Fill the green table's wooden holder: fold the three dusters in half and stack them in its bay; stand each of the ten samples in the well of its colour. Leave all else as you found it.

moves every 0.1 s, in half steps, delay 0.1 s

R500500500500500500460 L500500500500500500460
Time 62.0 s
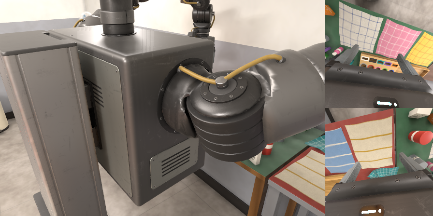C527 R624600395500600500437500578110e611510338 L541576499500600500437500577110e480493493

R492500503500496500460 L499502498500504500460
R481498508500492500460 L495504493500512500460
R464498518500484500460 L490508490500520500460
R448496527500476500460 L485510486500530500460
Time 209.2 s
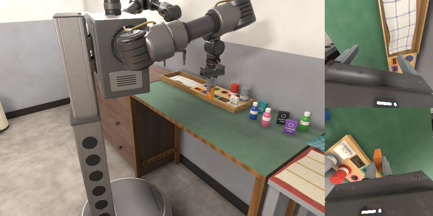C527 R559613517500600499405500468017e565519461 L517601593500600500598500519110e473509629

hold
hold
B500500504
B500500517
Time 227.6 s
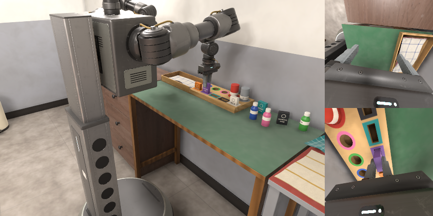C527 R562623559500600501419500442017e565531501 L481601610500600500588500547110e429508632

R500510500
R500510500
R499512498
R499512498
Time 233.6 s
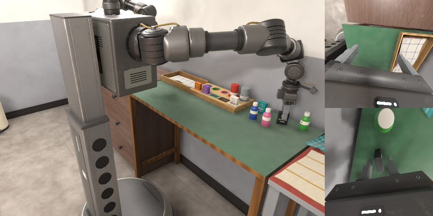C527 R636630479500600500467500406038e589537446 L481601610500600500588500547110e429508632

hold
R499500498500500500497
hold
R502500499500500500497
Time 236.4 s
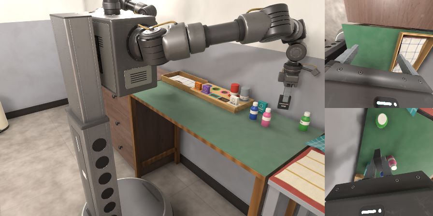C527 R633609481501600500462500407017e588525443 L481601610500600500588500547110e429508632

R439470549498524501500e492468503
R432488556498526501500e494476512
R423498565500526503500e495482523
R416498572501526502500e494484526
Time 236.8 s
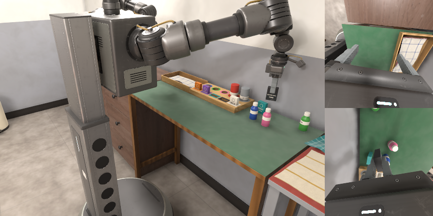C527 R622604491501600499448500415017e586519443 L481601610500600500588500547110e429508632

R409498579501528502500e494488536
R409498582500528500500e490484549
R413500581500526500500e487484558
R416500579500524500500
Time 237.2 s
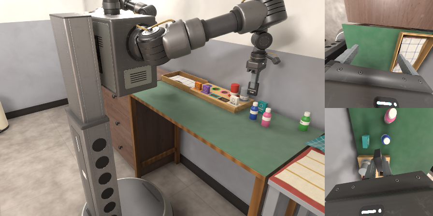C527 R605604506500600500433500426017e585516450 L481601610500600500588500547110e429508632

R422502577501522502500
R431504572501518502500
R439512570501516502500
R444520567500514500500
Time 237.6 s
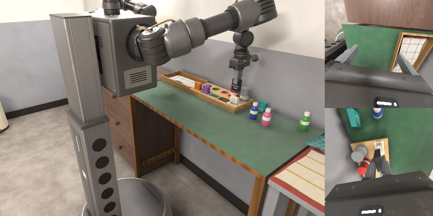C527 R590604521500600500423500436017e583516462 L481601610500600500588500547110e429508632

R453530555500512500500
R466534542500508500500
R482536523
R493536510e497516517
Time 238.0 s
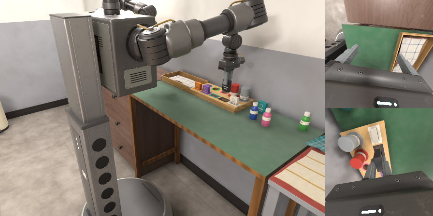C527 R582610531500600499419500441017e580520473 L481601610500600500588500547110e429508632

R498538501
R500538500
R498534501
R500526500
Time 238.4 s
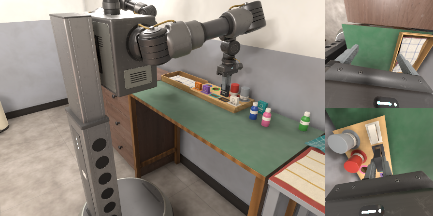C527 R582617532500600500419500441017e580524475 L481601610500600500588500547110e429508632

R500514500
R499506498
hold
hold
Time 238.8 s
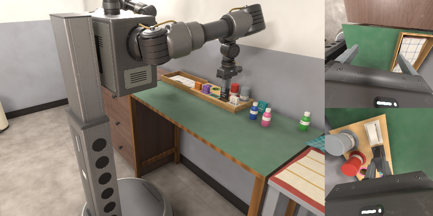C527 R582620532500600500419500441017e581527476 L481601610500600500588500547110e429508632

hold
R500500500
R498502501
R497506500
R497508500
R500510500
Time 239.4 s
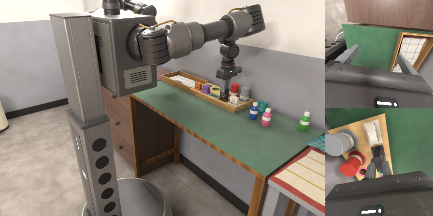C527 R581621532500600500419500441017e581527476 L481601610500600500588500547110e429508632

R500510500
R500512500
R500510500
R500510500
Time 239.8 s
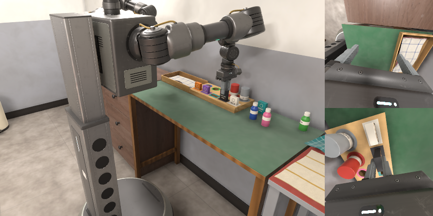C527 R581623532500600500419500441017e581529476 L481601610500600500588500547110e429508632

R500510500
R499512498
R499512498
R500512500
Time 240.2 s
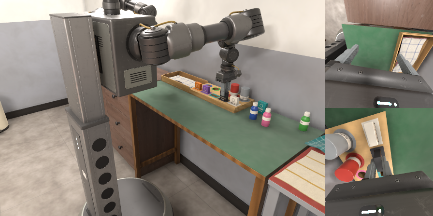C527 R581625532500600500419500441017e581530477 L481601610500600500588500547110e429508632

R500512500
R500512500
R500512500
R500510500
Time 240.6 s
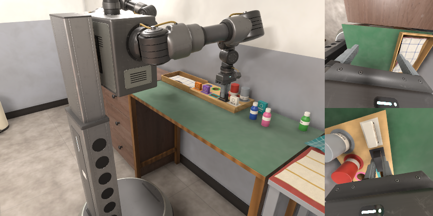C527 R581628532500600500419500441018e581532477 L481601610500600500588500547110e429508632

R500500500
hold
hold
hold
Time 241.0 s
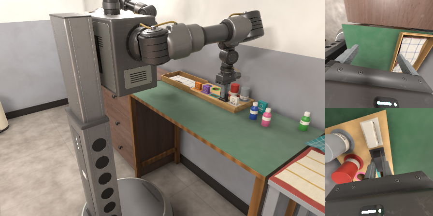C527 R581628532500600499419500441017e581532477 L481601610500600500588500547110e429508632

hold
hold
R500500500500500500515
hold
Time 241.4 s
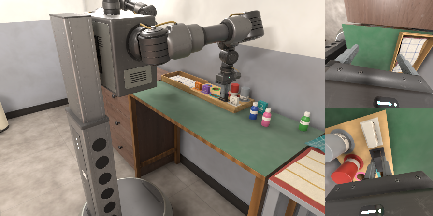C527 R581628532500600500419500441017e581532477 L481601610500600500588500547110e429508632

hold
hold
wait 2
R500488500
R500476500
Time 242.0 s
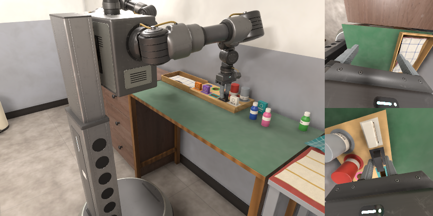C527 R581628532500600500419500441032e581532477 L481601610500600500588500547110e429508632

R500462500
R502456499500500500522
R500456497
R499460496500498500500
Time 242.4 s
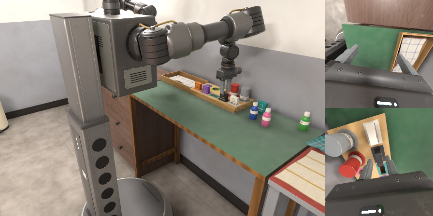C527 R581620532500600500419500441051e581527475 L481601610500600500588500547110e429508632

R502466486499492498500
R504470475498484497500
R508472460494474495500
R508472450493468493500
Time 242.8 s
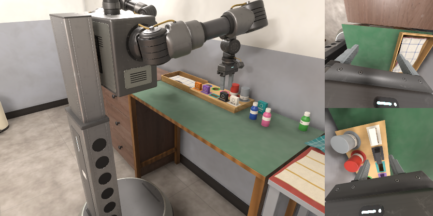C527 R582614529502600499423501436054e581523473 L481601610500600500588500547110e429508632

R511476443491464491500
R513480439493462490500e504466460
R518484438493462490500
R519486440493462490500
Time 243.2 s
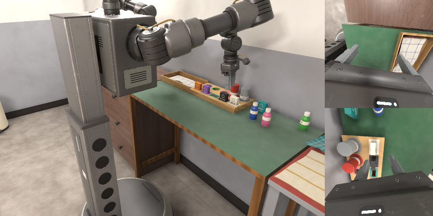C527 R584610518509600495441501419054e582517467 L481601610500600500588500547110e429508632

R521492446493464490500
R520498452493466490500
R522500452496468491500
R524500454496468491500
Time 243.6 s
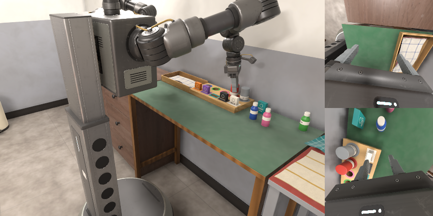C527 R588608507516598494463500407054e583514459 L481601610500600500588500547110e429508632

R524500451497466490500
R524502451499464488500
R527502451499464488500
R527502451499466488500e504496440
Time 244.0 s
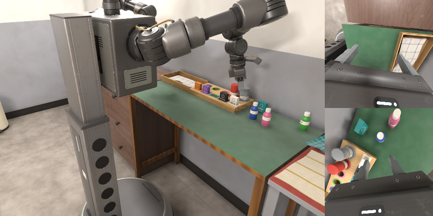C527 R592609498524597497485501401054e584513449 L481601610500600500588500547110e429508632

R527502451501466487500
R525502453501466487500
R526504454501466487500
R529504455501466487500
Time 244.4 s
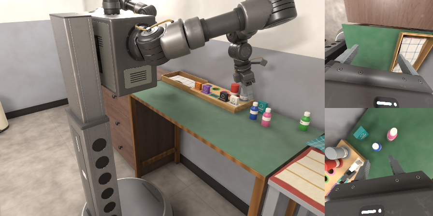C527 R598609489532595504508501400054e585513436 L481601610500600500588500547110e429508632

R527504459502468489500
R525504460503468490500e494540409
R524506461503470490500e491544411
R525506463503474490500
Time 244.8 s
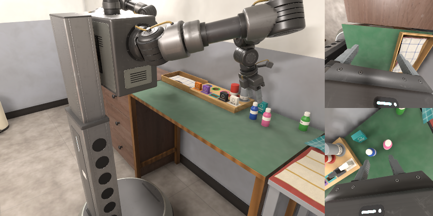C527 R603610481537592513530501405054e584518420 L481601610500600500588500547110e429508632

R523506467503476490500
R520508473503478493500e483536431
R521516478503480493500e484544440
R524524483503484493500e488542455
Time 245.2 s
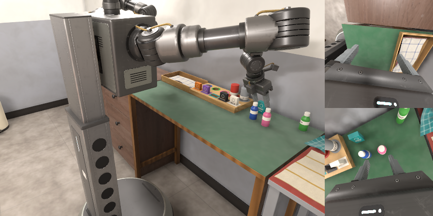C527 R607611475539590520545501411054e581525405 L481601610500600500588500547110e429508632

R526538489502488496500
R526546499502492499500
R522546507
R520542510
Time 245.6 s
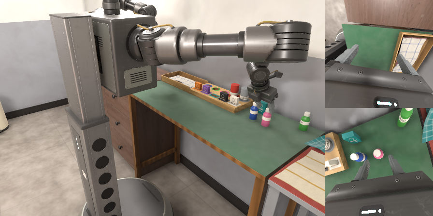C527 R612619473540589524551501414054e580533399 L481601610500600500588500547110e429508632

R515538511
R514536510
R514532510
R514530510
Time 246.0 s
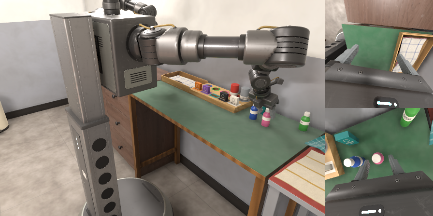C527 R615626475540589524551500414054e581536402 L481601610500600500588500547110e429508632

R511522509
R506516505
R502506503
hold
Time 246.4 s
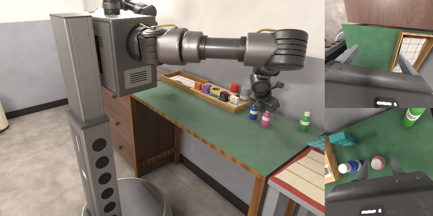C527 R617630476540588524551501414054e583539405 L481601610500600500588500547110e429508632

R500500500
hold
hold
R500500500500500500497
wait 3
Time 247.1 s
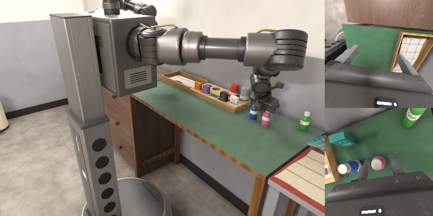C527 R617631477540588524551501414051e583539405 L481601610500600500588500547110e429508632

R500500500500500500497
hold
R500500500500500500497
hold
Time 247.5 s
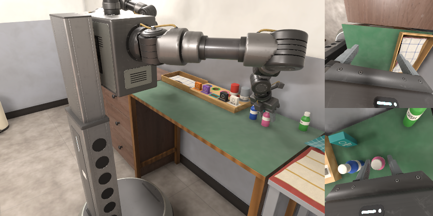C527 R617631477540588524551501414045e583539405 L481601610500600500588500547110e429508632

R500500500500500500497
hold
R500500500500500500497
hold
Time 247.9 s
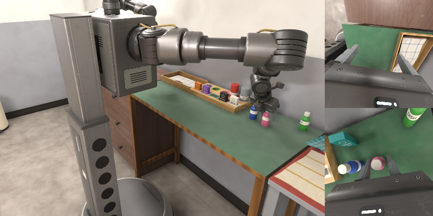C527 R617631477540588524551501414039e583539405 L481601610500600500588500547110e429508632

R499500498500500500497
hold
R500498500500500500497
hold
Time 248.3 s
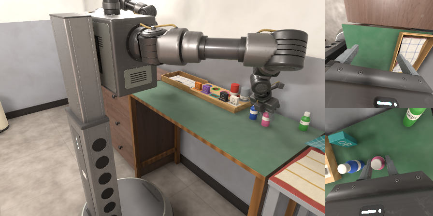C527 R617631476540588524551501414033e583539405 L481601610500600500588500547110e429508632

R500498500500500500497
R500500500
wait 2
R500492500
R500480500
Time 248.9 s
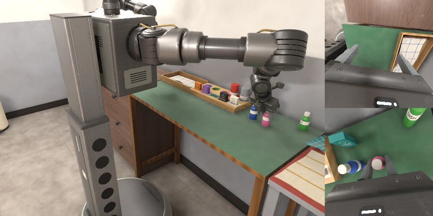C527 R617631476540588524551501414033e583539405 L481601610500600500588500547110e429508632

R500464500
R499452498
R497444500e495468493
R497438502
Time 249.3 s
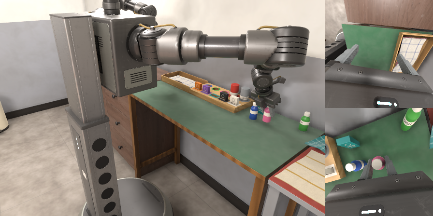C527 R617624476540588524551501414033e582536404 L481601610500600500588500547110e429508632

R494426509
R488418518
R481430528
R474452536500498500500
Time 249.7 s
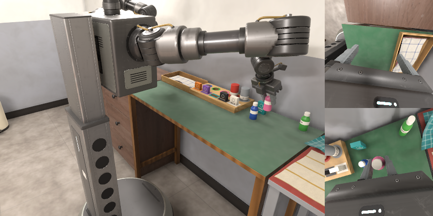C527 R616609478540588525551501414033e581529403 L481601610500600500588500547110e429508632

R468476548
R458488562500498500500e516474564
R450494578e519472589
R442496588500498500500e518474605
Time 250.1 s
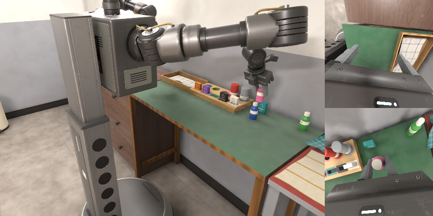C527 R609605488540588525552501415033e583524411 L481601610500600500588500547110e429508632

R438496598500496500500e514474616
R434496604
R436498607500496500500
R438498606500496500500
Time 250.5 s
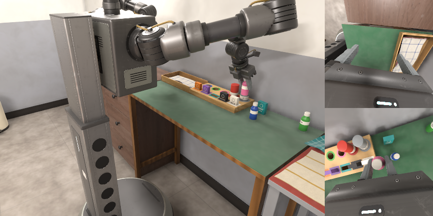C527 R597604508539588526554501416033e586519433 L481601610500600500588500547110e429508632

R444500601500496500500
R450498595500496500500
R461500594500496500500e478494599
R471502594500496500500e475498592
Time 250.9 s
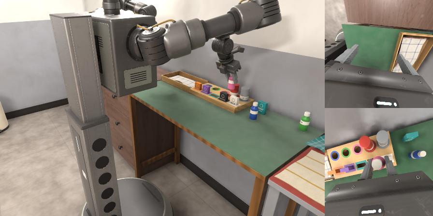C527 R587604527539588526556500417033e584518457 L481601610500600500588500547110e429508632

R484504598500496500500e474504585
R494506598500494500500e474512577
R505508587e476514566
R513514574
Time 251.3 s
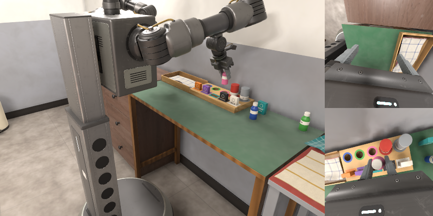C527 R584605546538589527559500419033e579518474 L481601610500600500588500547110e429508632

R520526559
R522540545
R517548527
R512548514
